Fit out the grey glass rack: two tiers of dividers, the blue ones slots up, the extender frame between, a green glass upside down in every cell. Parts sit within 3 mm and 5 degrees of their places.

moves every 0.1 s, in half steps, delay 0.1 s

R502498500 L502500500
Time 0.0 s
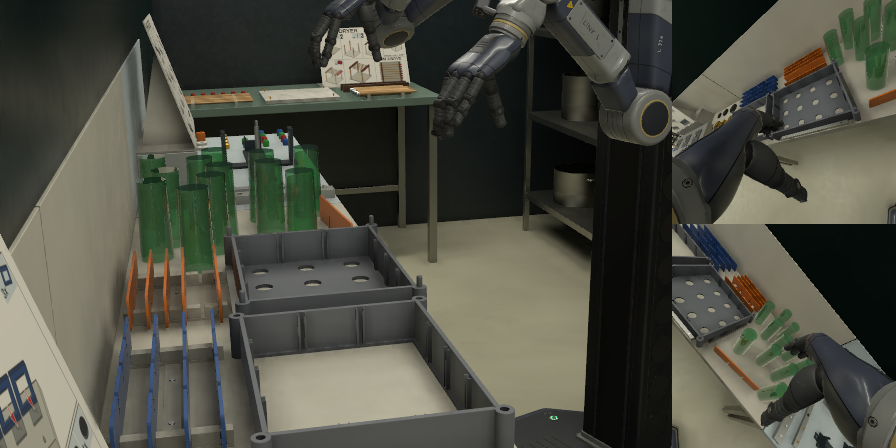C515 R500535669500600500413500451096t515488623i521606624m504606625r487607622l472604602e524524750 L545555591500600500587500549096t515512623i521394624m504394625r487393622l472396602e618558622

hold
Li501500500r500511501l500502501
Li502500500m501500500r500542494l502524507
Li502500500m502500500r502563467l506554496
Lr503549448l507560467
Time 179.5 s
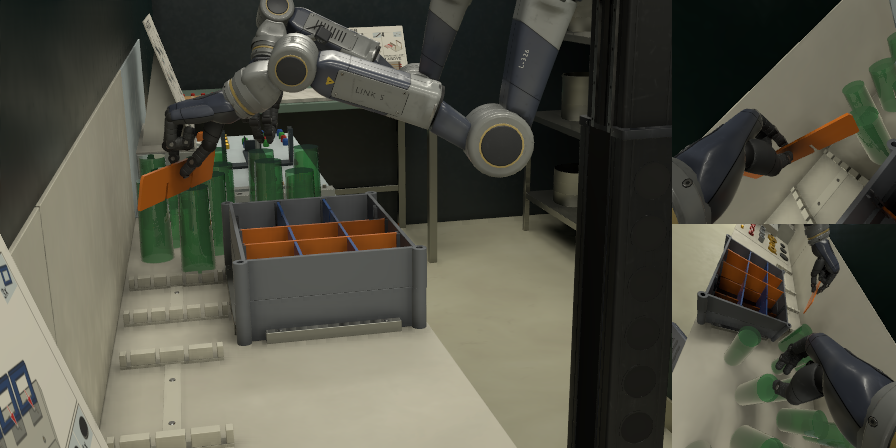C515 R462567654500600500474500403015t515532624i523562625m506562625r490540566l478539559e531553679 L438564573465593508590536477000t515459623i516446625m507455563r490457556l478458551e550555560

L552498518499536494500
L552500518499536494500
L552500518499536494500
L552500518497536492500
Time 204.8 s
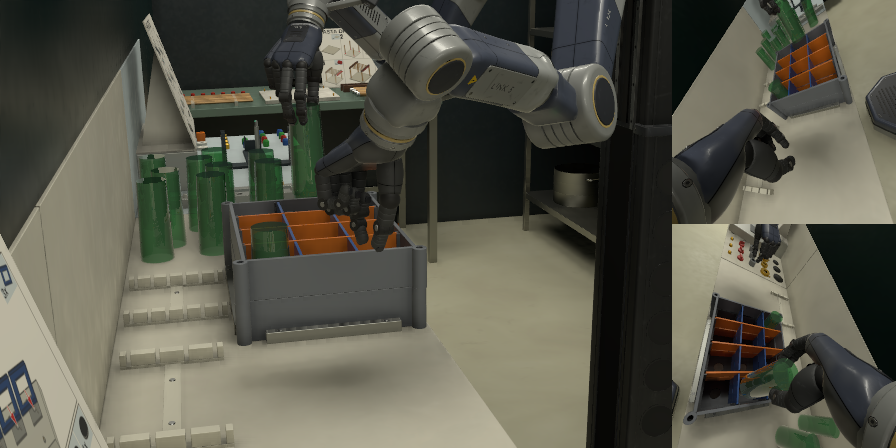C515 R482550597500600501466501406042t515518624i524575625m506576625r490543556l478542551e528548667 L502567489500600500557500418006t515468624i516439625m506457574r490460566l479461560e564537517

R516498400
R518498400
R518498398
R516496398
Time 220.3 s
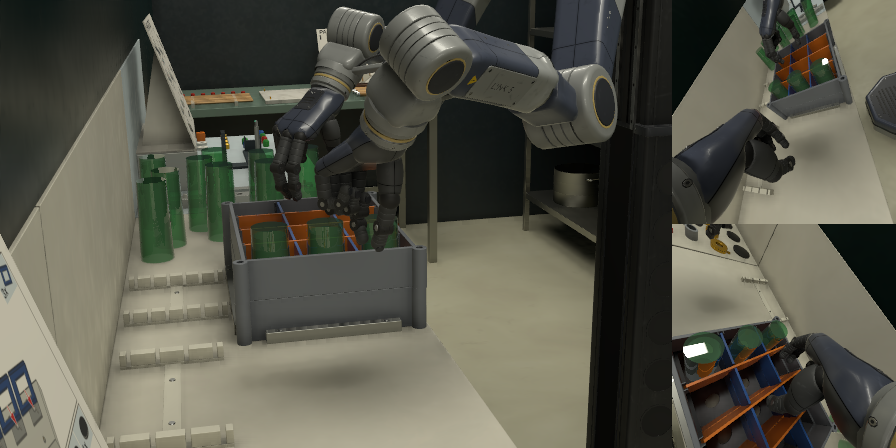C515 R483570567500600501427500432061t515509625i524585625m507585625r490540566l478539559e531547653 L502567489500600500557500418006t515468624i516439625m506457574r490460566l479461560e564537517

R434498557500534500500
R434498557500536502500
R436498555500536502500
R436500555500536500500
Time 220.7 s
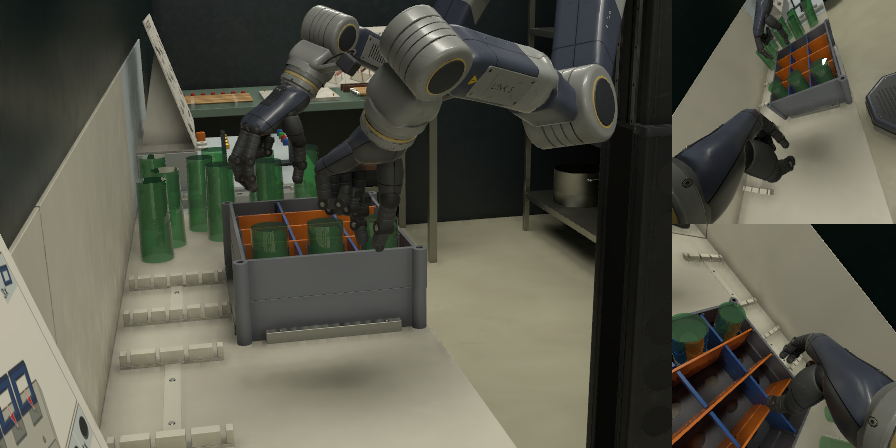C515 R468570579500600501411500453061t515509625i524585625m507585625r490540566l478539559e529547655 L502567489500600500557500418006t515468624i516439625m506457574r490460566l479461560e564537517

R436498555500536500500
R436498555500534502500
R436498555500534502500
R434498557500536500500
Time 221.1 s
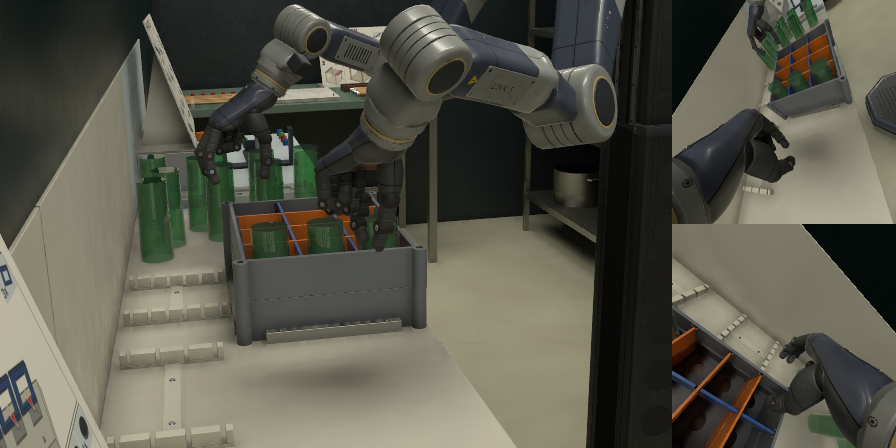C515 R454570591500600501402500478061t515509625i524585625m507585625r490540566l478539559e526545655 L502567489500600500557500418006t515468624i516439625m506457574r490460566l479461560e564537517

R434498555500536500500e469474499
R436498555500536502500e467472499
R436498555500534502500
R436498555500534500500
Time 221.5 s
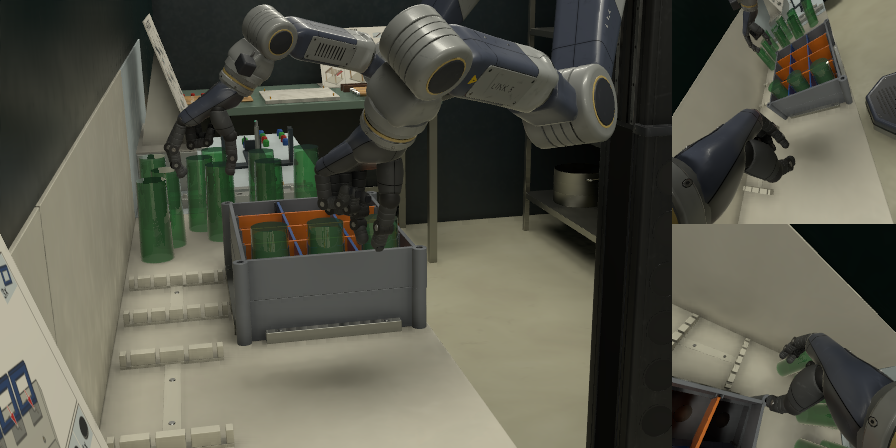C515 R439570603500600501400500506061t515509625i524585625m507585625r490540566l478539559e520540655 L502567489500600500557500418006t515468624i516439625m506457574r490460566l479461560e564537517

R436498555500536500500
R436498555500536502500
R438498555500534502500
R447500549500530502500
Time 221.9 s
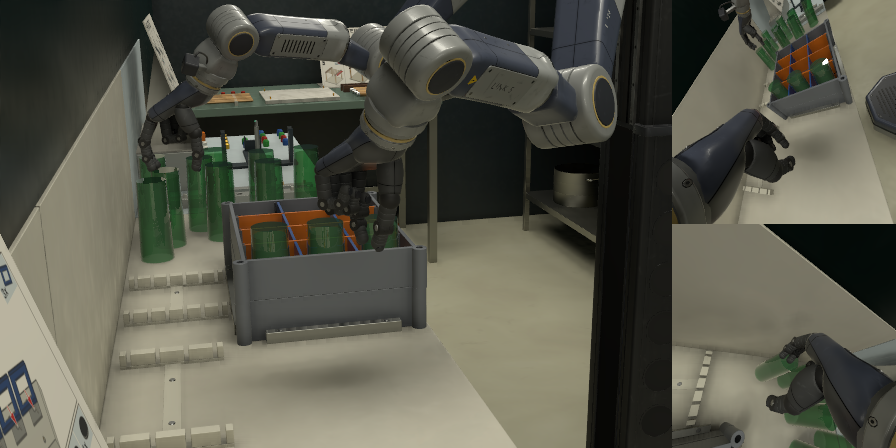C515 R424570614501600500405501532061t515509625i524585625m507585625r490540566l478539559e513532653 L502567489500600500557500418006t515468624i516439625m506457574r490460566l479461560e564537517

R456502540500524502500
R472510527500516502500
R486516514500510502500
R497512509
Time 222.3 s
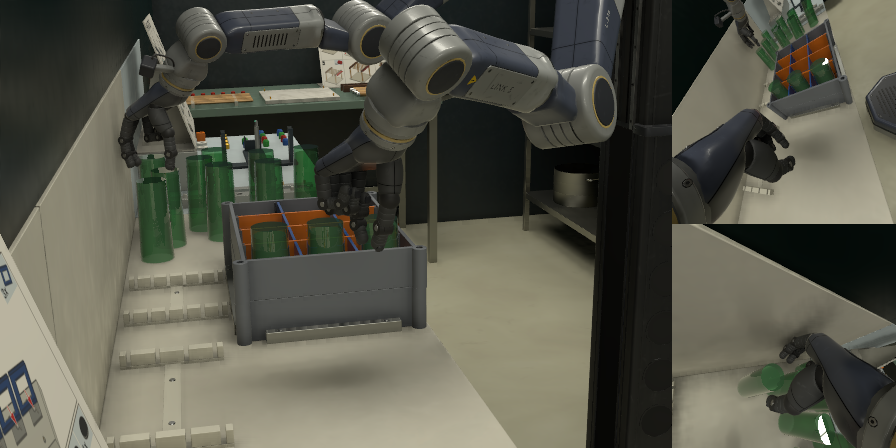C515 R414572623500600500413500549061t515509625i524585625m507585625r490540566l478539559e507522650 L502567489500600500557500418006t515468624i516439625m506457574r490460566l479461560e564537517

hold
hold
hold
hold
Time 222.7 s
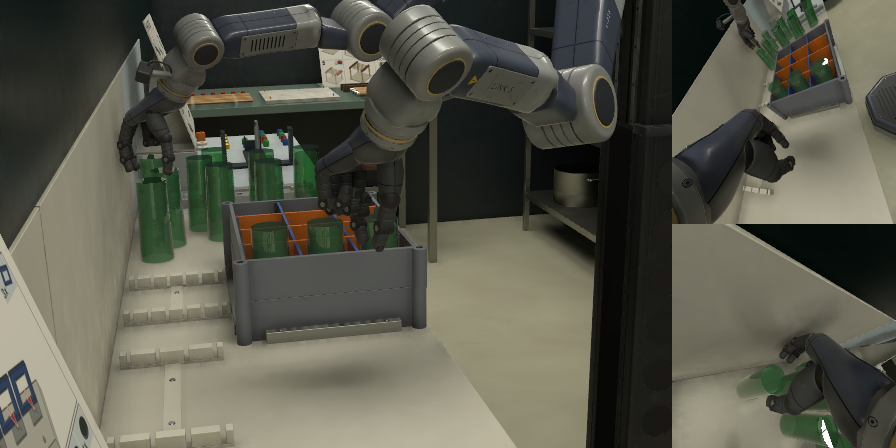C515 R413573623500600501414500550061t515509625i524585625m507585625r490540566l478539559e506521649 L503567489500600500557500418006t515468624i516439625m506457574r490460566l479461560e564537517

hold
R502520502
R503538504498500500500t500503500i500495500m500496500
R505542503t500504500m500495500
R505536503t500504500
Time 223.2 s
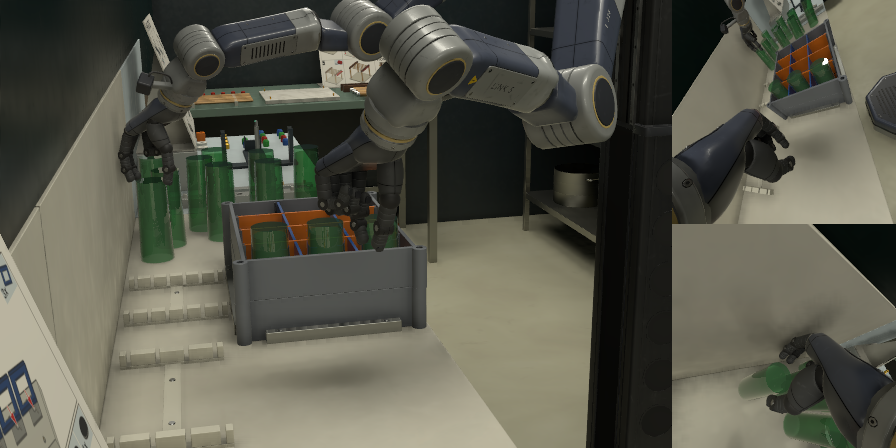C515 R413579624500600500414500550058t515510625i524582625m507583625r490540566l478539559e507521649 L502567489500600500557500418006t515468624i516439625m506457574r490460566l479461560e564537517

R505520503t500502500m500499500
Rt500508499i499495500m500496499r500501499l501500499
Rt500502500i499499500m500498500r500501500l501500500
R503498504t500507499i499495500m500495499r500500498l500500499
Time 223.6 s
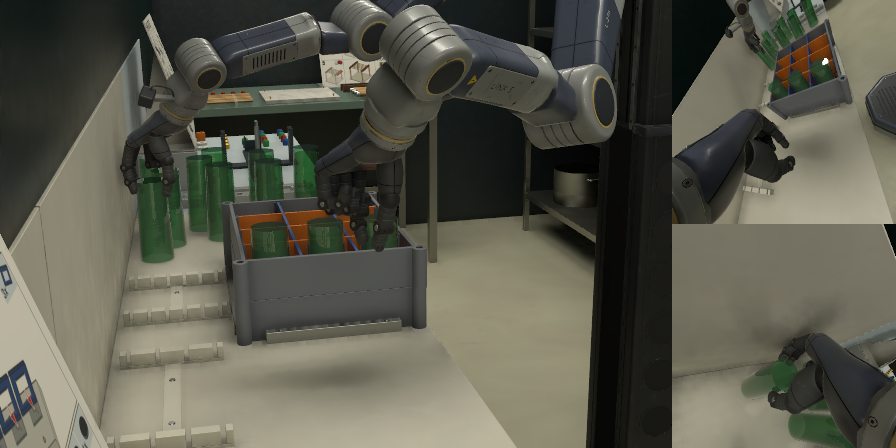C515 R414583623500600500414500550047t515516624i524578625m507579625r490540565l479539559e507521648 L502567489500600500557500418006t515468624i516439625m506457574r490460566l479461560e564537517

Rt500513498i500492499m499492499r500500497l500500497
Rt501520497i500490499m499490498
Rt501518497r500500497
Rt502520496i499489498m500490498r500500497l501501498
